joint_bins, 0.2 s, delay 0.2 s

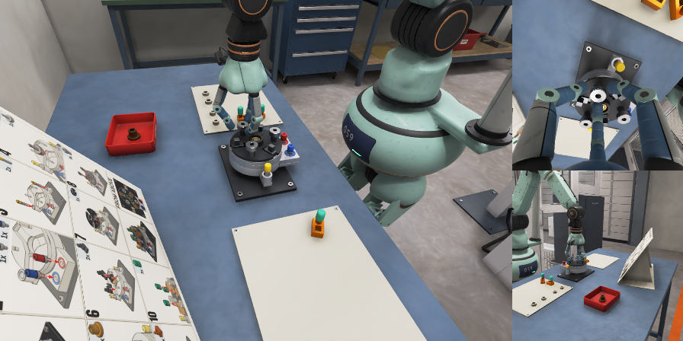R joints -4 20 116 -1 38 -163, 423 31 107, 0 0 -100, -98 20 0, 32, tips 0 -24 147, 21 12 146, -20 12 147. Torso joints 298. Base. Camera 565 538 453, -25 -69 -68, -95 30 4

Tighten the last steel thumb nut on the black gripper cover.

128 128 128 128 128 131 13 128 132 128 127 128 128 129 127 128 128 128 128 128
